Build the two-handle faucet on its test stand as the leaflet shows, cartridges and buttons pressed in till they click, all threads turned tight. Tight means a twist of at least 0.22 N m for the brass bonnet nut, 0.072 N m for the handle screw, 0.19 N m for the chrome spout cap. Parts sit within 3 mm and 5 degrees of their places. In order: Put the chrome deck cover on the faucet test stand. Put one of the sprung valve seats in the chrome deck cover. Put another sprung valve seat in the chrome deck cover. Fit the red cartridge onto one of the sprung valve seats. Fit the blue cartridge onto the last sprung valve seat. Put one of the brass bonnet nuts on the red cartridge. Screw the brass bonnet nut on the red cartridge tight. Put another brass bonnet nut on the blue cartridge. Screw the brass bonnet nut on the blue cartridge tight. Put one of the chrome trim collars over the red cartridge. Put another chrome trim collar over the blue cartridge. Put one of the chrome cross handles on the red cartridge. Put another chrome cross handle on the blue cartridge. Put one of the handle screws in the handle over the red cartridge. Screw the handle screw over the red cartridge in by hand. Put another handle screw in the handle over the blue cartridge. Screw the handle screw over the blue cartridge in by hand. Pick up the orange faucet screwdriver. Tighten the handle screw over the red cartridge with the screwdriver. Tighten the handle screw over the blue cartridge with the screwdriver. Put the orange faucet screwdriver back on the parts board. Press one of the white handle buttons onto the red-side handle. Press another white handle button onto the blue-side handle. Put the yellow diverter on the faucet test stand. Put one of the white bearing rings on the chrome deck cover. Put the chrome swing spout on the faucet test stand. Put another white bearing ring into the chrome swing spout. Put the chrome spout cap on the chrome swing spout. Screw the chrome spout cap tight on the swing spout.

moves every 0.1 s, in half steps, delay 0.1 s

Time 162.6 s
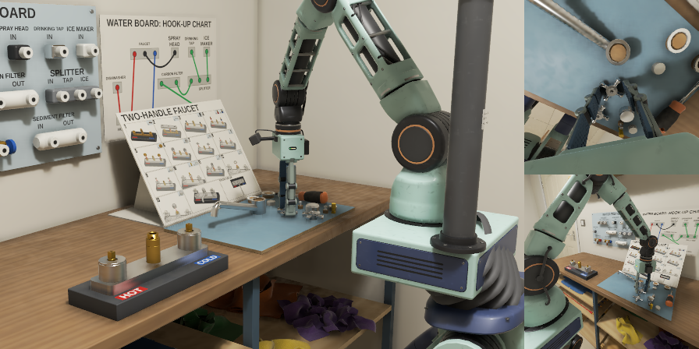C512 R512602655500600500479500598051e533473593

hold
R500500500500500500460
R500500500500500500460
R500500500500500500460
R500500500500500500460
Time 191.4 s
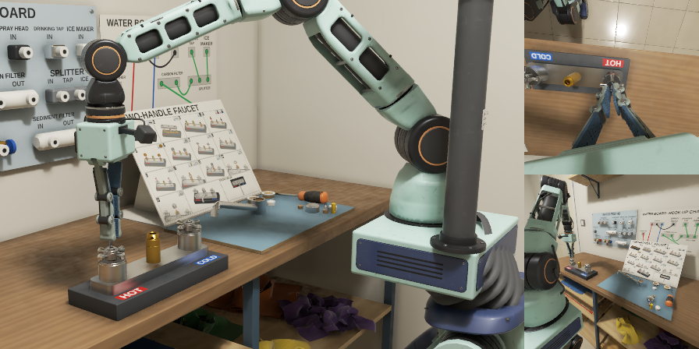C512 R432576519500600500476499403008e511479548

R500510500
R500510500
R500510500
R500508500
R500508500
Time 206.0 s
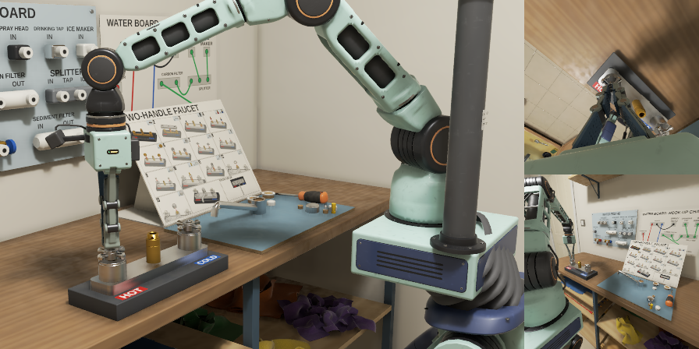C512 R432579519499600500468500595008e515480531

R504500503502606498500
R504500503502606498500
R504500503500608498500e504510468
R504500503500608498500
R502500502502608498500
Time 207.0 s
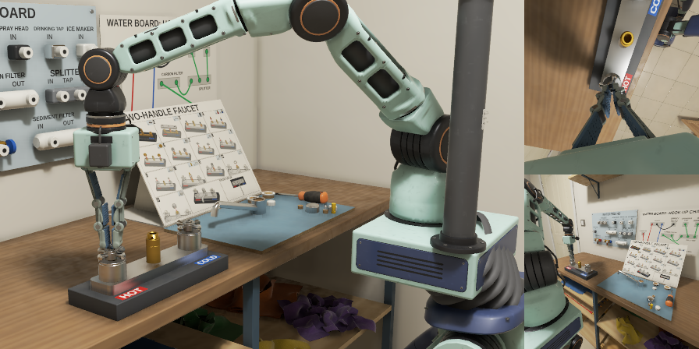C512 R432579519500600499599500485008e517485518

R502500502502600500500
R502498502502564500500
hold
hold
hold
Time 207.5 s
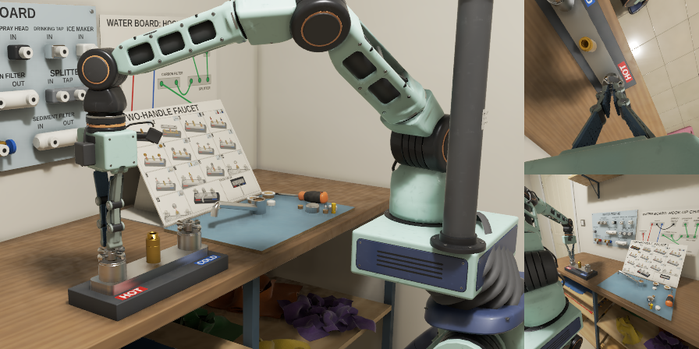C512 R432579519500600500567500426008e517488513

R502498502500454500510
R500498502500408500507
R500498502500392500500
R500500498500392498500e496490522
R500500498500392500500
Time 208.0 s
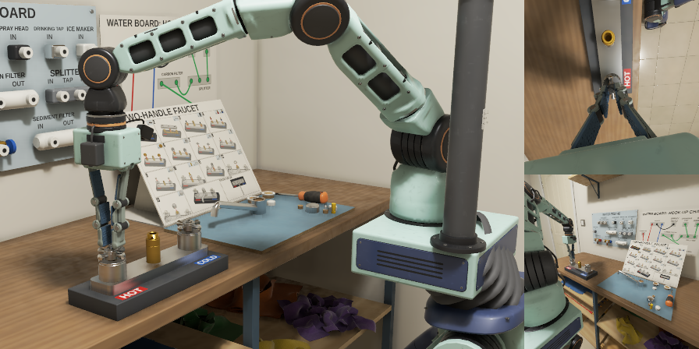C512 R432579520500600500596500470015e517485517

R500500498498392500500
R500498500498394500500
R498500500500394500500
R500500500500392500500e497494520
R500500500500392500500
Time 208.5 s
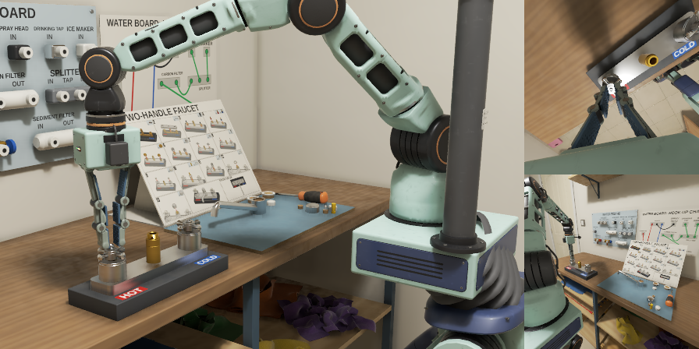C512 R432579519500600500575500566015e516482524

R500500500498392500500
R500500500498390500500
R500500500500392500500
R500500498500394500500
R500500500500394500500
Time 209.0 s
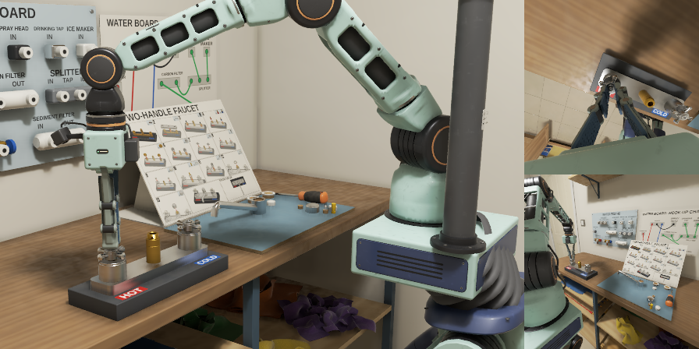C512 R432579519500600500483500598015e515480531

R500498500500392500500e497498520
R500498500500394500500
R500500498498392500500
R500500502498392500500
R500500500500392500500
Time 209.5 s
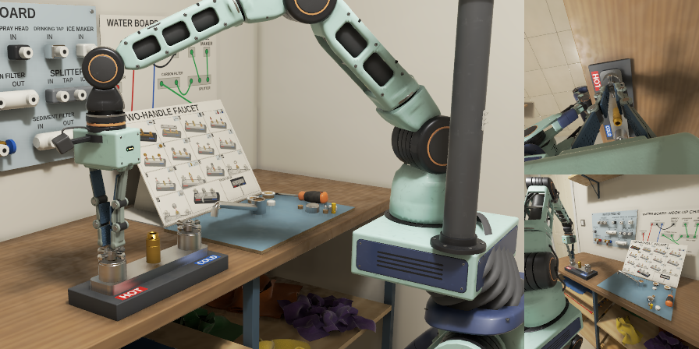C512 R432579519500600500407500538015e513479537

R500500498500394500500
R500502500500392500500e495500517
R500502502500394500500
R502500500500394500500
R500500500498392500500
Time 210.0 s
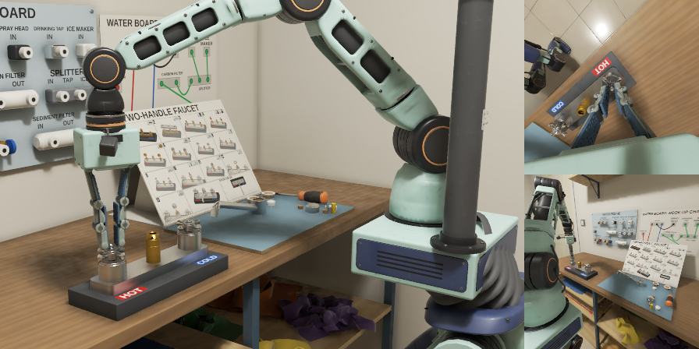C512 R432579519500600500419500441015e511480543

R500500500498398500485
R500502500500438500500
R500500498500488500500
R502500502500544500500
R502500502500586500500
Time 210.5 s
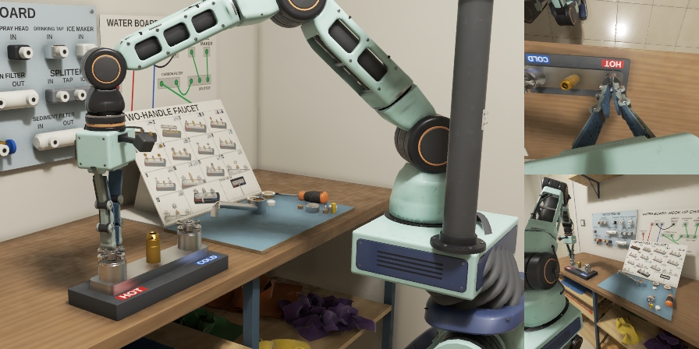C512 R432579519500600500473500404008e510480548

R502500502502604500500e507496471
R502500502502610498500
R502500502502610498500
R502500502500610500500
R502500502502610500500
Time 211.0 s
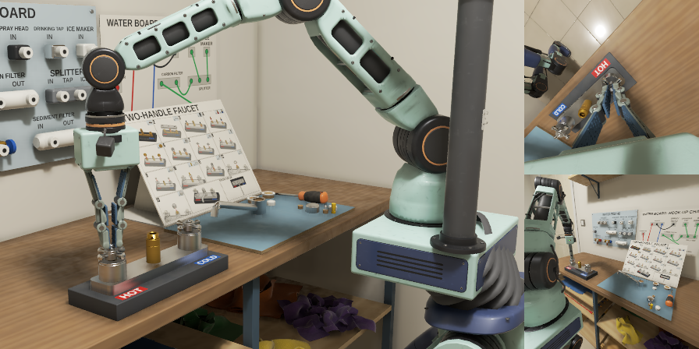C512 R432579519500600500407500463008e512480542

R502500502502608498500e506502468
R502500502502608498500
R502500502502608500500
R502500502500610500500
R502500502500610498500
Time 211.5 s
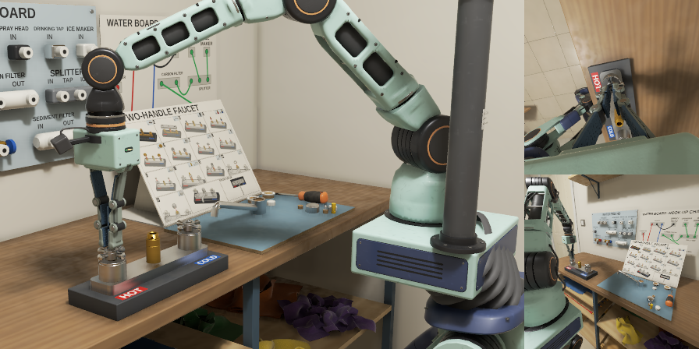C512 R432579519499600500419500559008e513479535

R502500502500610498500
R502500502502610498500e506508467
R502500502502608498500
R502500502502610498500
R502500502502610500500
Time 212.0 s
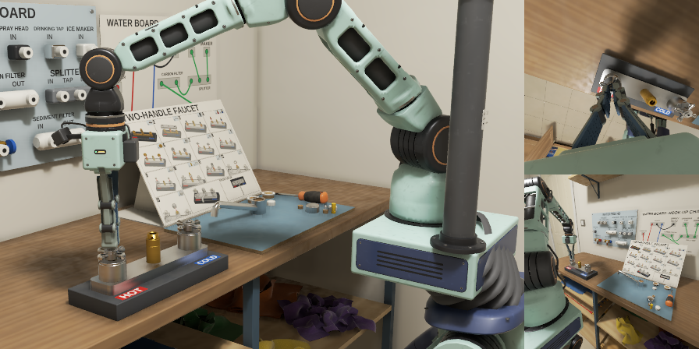C512 R432579519500600499508501600008e515481528

R502500502502610500500
R502500502500608500500
R502500502500610498500e506512468
R502500502502610498500
R502500502502606498500
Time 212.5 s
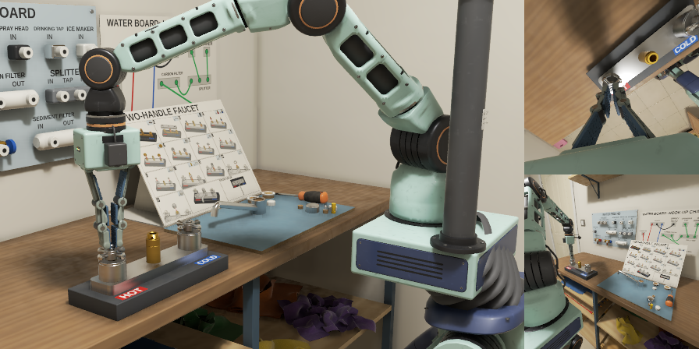C512 R432579519500600499590501545008e516483522

R502500502502608500500
R502500502502608500500
R502500502502608498500
R502500502502600498500
R502500502502564500500
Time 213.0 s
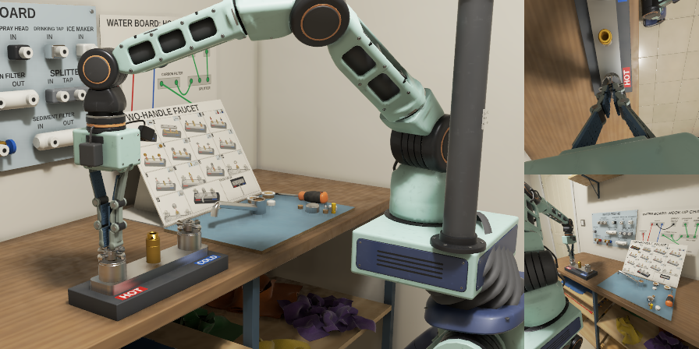C512 R432579519500600499585500448008e517486515

hold
hold
R502500502500500498500
hold
hold
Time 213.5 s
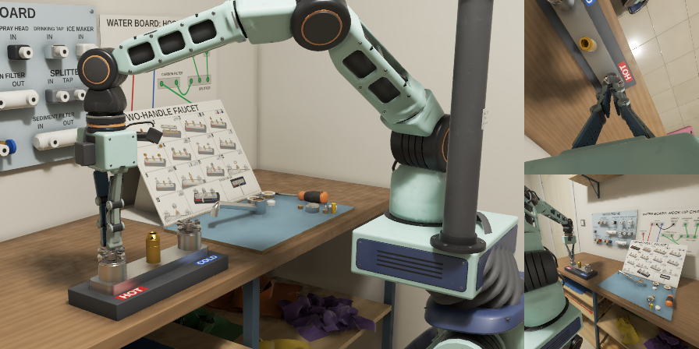C512 R432579519500600500567500426008e517487513

R502498502500500500511
R502496502
Re501506494
hold
hold
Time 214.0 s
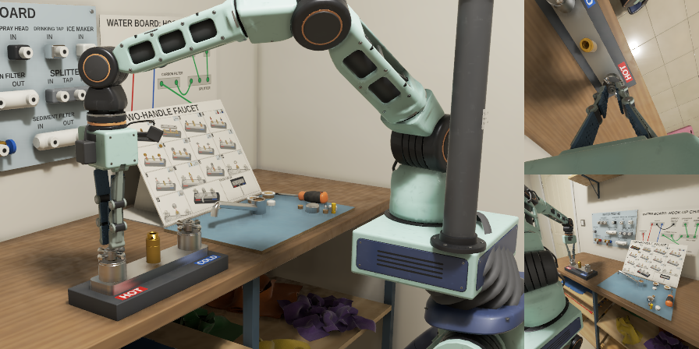C512 R432578520500600499567500426019e518487513

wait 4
R500502500
hold
hold
hold
R502470502500500500503
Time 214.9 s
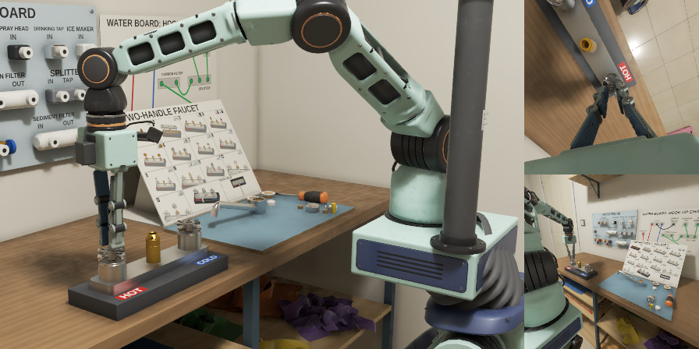C512 R432579519500600499567500426019e517488512

R510446512500496500500
R531452542500480500500
R552480572500462498500
R562498586500454500500
R566506589500454500500
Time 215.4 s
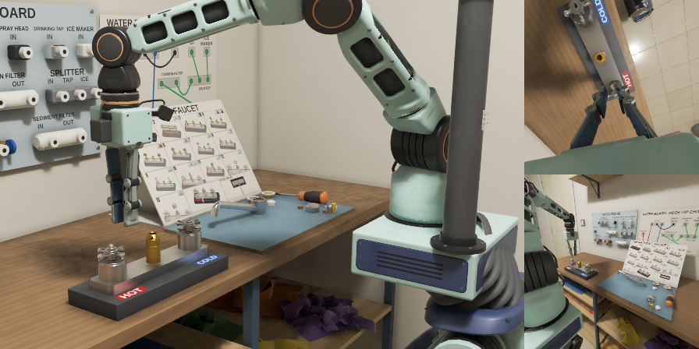C512 R439570528500600500577500437022e523479517

R566508587500456498500
R565510591502456498500
R566510589502456498500e533466544
R566510589500454498500e531470544
R564510588500454498500
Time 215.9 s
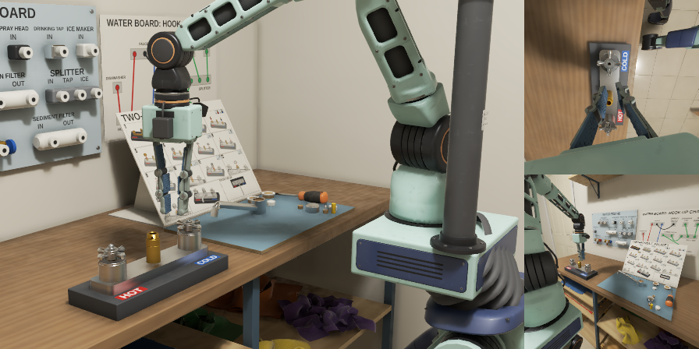C512 R457573552500600500597500475022e534467531

R564510588500456498500
R566510589500456498500
R564510588500456500500
R566510589502454500500
R566510589502456498500
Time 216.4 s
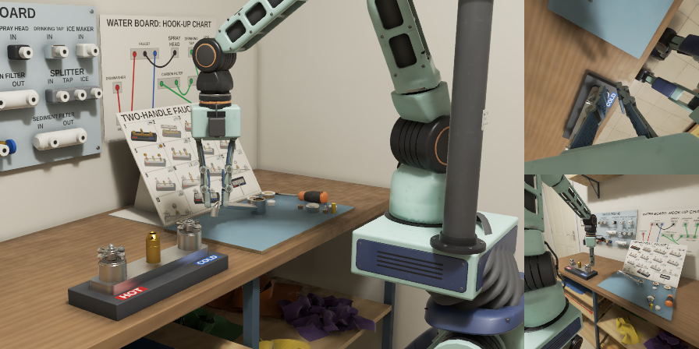C512 R475576577500600499598500517022e542460545

R565510591502454498500
R564510588500454498500
R566510589500456498500
R564510588500456498500e500500524
R566510589502454500500e495502526
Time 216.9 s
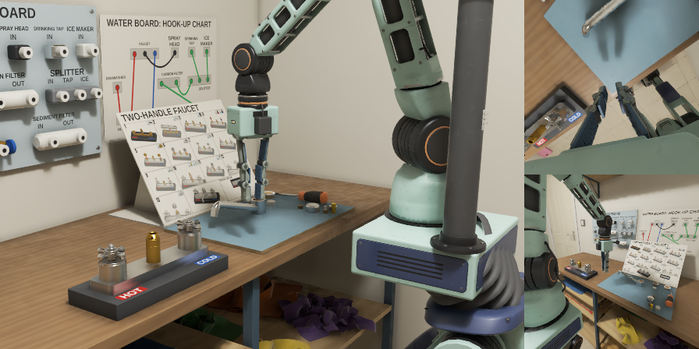C512 R493579601500600499583500556022e547457556

R564512588502454500500
R566512589500456498500
R564512588500456498500
R564510588502454500500
R565510591502454500500
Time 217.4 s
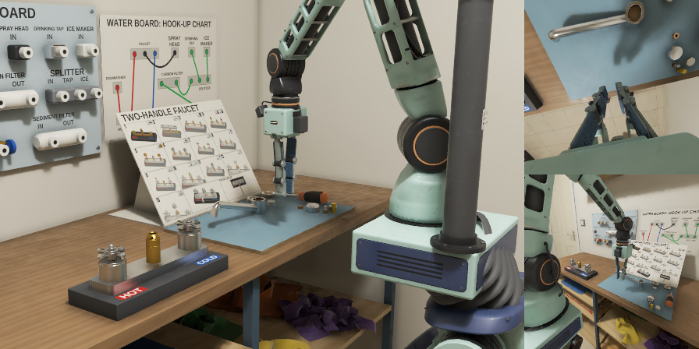C512 R511582625500600499552501585022e545459565

R564510588502456498500
R564512588502454498500
R566512589500454500500
R564512586500456500500e491524561
R549524568502466500500e489524553
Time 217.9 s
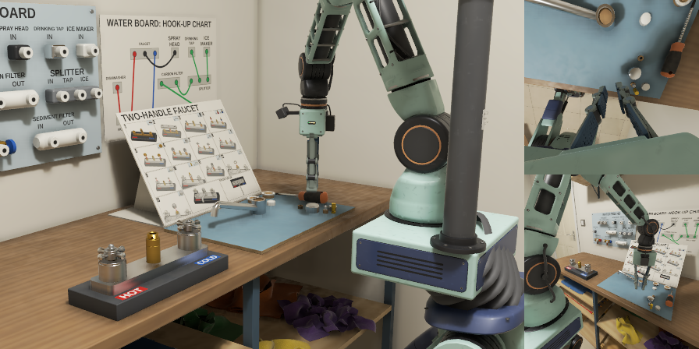C512 R529585650500600499512501599022e542463581

R529534542502478500500
R513524519
hold
hold
R500500500
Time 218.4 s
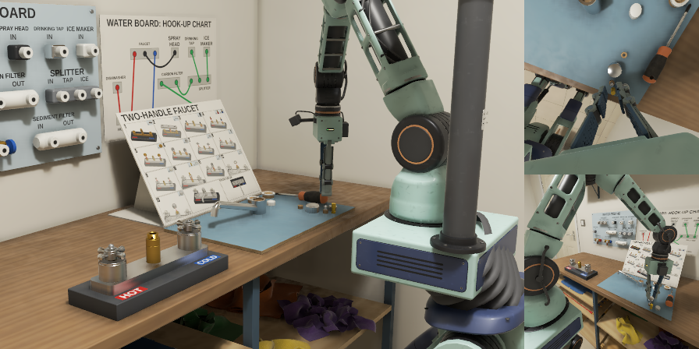C512 R536590660500600500494500600022e540468590

R500504500500498500500
R500518500
R502534500500500498500
R502542502502500498500
R500538502
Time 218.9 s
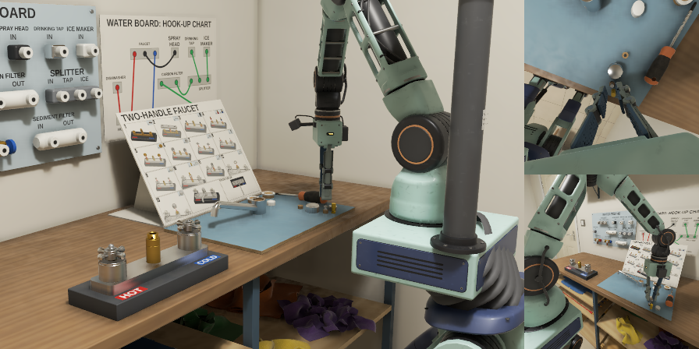C512 R536594660500600500493500600022e539469592

R500522500
hold
hold
R500500500500500500478
R500500500
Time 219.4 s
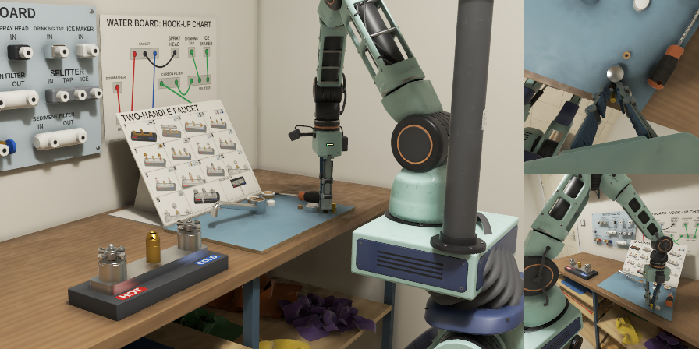C512 R536599660501600501493499600022e538471594

hold
hold
hold
hold
hold
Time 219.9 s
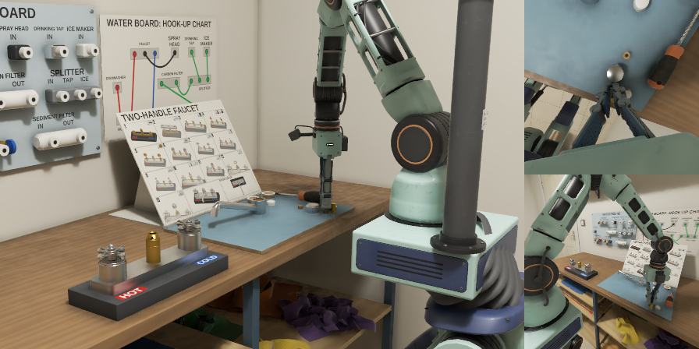C512 R536599660501600501493499600008e538471594

hold
R500486500
R500472498
R493456493500496500500
R485450481500490500500
R466454453498468500500
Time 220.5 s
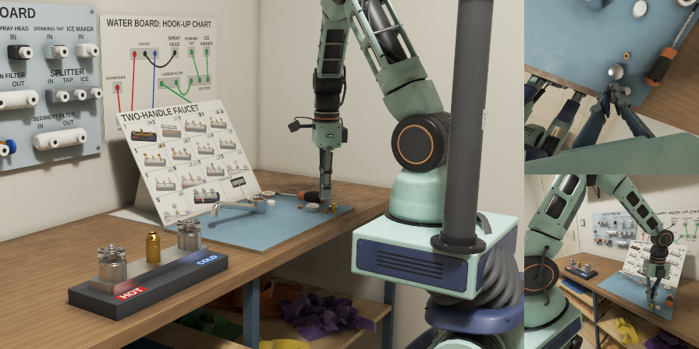C512 R535592659500600501491499600008e540468591

R447468430498446500500
R437478418500436500500
R436482414498436500500
R436484414498436500500
R436484416498438500500
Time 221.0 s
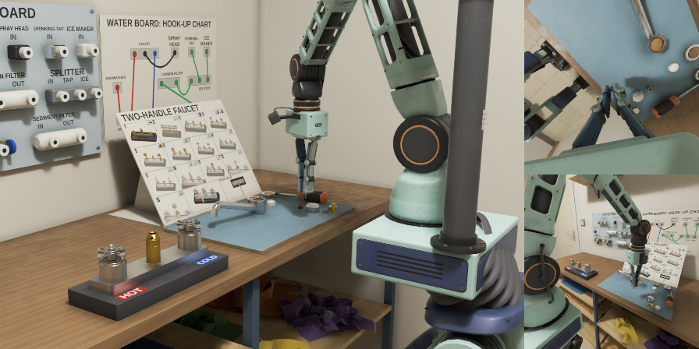C512 R521584639500600501443499582008e547460577

R434484413498436502500
R436484414498438502500
R436484412498438502500
R436484414498438500500
R436484414498436500500
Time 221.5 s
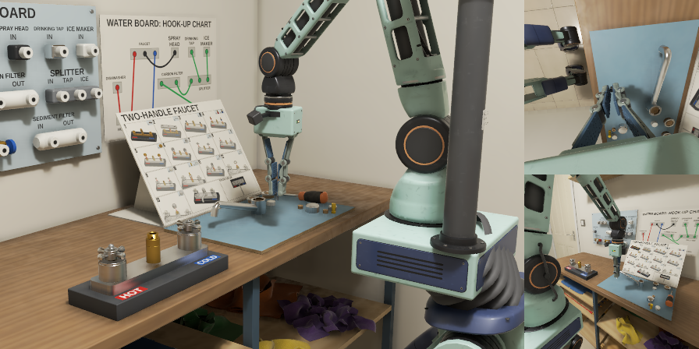C512 R503580615500600501407499536008e553457567

R436484414498438502500
R434482413498436502500
R436484416498438500500
R436486416498438500500e481504480
R436484416498438502500e479504480
